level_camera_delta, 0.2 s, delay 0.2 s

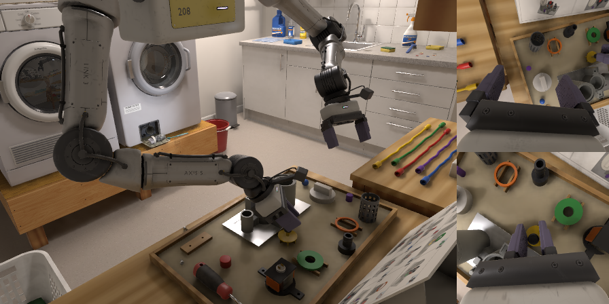R 129 494 642, 64 77 -4, -7 0 -100, 24. L 316 378 834, 20 80 -56, -94 0 -34, 94. Base. Camera 570, -2 43 90, 100 4 0

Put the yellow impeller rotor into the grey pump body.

R501493500500500500489 L500500500 B500500500
